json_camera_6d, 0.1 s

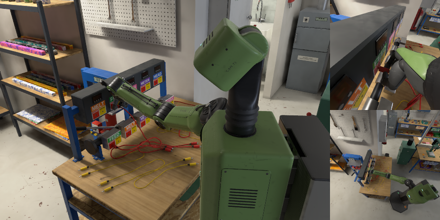R -245 -8 1400, -38 73 57, 52 -34 78, 2, tips 17 35 106, 18 59 108, 6 45 62, -10 44 55. Base. Camera 855, -3 -88 -47
{"arm": {"position": [-0.245, -0.008, 1.400], "rotation": [-0.768, -0.592, 0.245, 0.516, -0.344, 0.785], "gripper": 0.002, "thumb": [0.017, 0.035, 0.106], "index": [0.018, 0.059, 0.108], "middle": [0.006, 0.045, 0.062], "ring": [-0.010, 0.044, 0.055]}, "base": [0.000, 0.000, 0.000]}

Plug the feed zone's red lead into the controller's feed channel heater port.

{"arm": {"position": [-0.251, -0.011, 1.397], "rotation": [-0.763, -0.600, 0.239, 0.510, -0.333, 0.793], "gripper": 0.000, "thumb": [0.020, 0.055, 0.095], "index": [0.023, 0.037, 0.093], "middle": [0.006, 0.046, 0.061], "ring": [-0.010, 0.044, 0.056]}, "base": [0.000, 0.000, 0.000]}
